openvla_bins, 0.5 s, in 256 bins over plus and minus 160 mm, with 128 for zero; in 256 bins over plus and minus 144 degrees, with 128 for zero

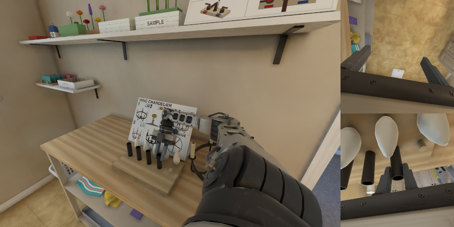R -53 210 654, -24 97 -5, 88 19 -43, 24. L -347 46 39, 0 91 41, -47 36 -81, 110. Base. Head -62 24. Camera 1385, 0 -91 -41

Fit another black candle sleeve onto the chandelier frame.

139 64 95 128 127 128 47 128 128 128 128 128 128 255 128 128 128 128 128
